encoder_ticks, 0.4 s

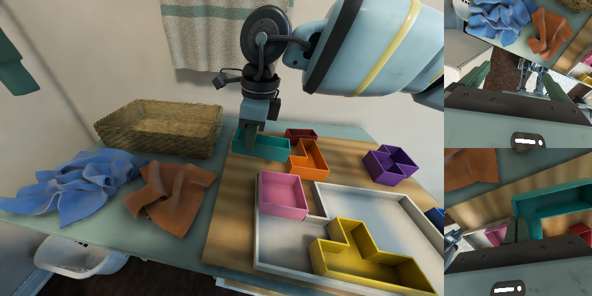R joints 149 20 -92 87 -71 96 -6, 542 -68 108, 0 1 -100, 96 -29 0, 2. L joints 20 138 54 98 140 -104 45, 414 264 287, 0 0 -100, 0 -100 0, 110. Torso joints 220. Base. Camera 256 0 328, 78 0 -63, 0 -100 0
3746,2279,1004,3036,1245,3142,1981,2,2280,3613,2665,3168,3642,869,2565,110,220,0,0,2048

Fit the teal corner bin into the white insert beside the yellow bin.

3768,2337,991,3091,1260,3139,2172,0,2280,3613,2665,3169,3642,869,2565,110,220,0,0,2048
